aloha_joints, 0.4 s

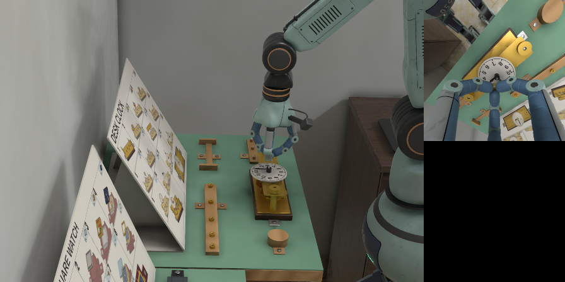R joints 6 -8 133 1 44 -22, 284 -29 910, 0 0 -100, 96 26 0, 6, tips 0 -11 132, 11 5 133, -8 5 133. Torso joints 166. Base. Camera 470 1387 1687, -3 -89 -46, -100 2 4
[0.098, -0.144, 2.325, 0.021, 0.768, -0.377, 0.04, 0.000, -0.011, 0.132, 0.011, 0.005, 0.133, -0.008, 0.005, 0.133, 0.166, 0.000, 0.000, 0.000]

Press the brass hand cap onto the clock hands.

[0.084, -0.117, 2.337, 0.030, 0.729, -0.372, 0.00, 0.000, -0.006, 0.129, 0.002, 0.001, 0.126, -0.002, 0.001, 0.128, 0.166, 0.000, 0.000, 0.000]
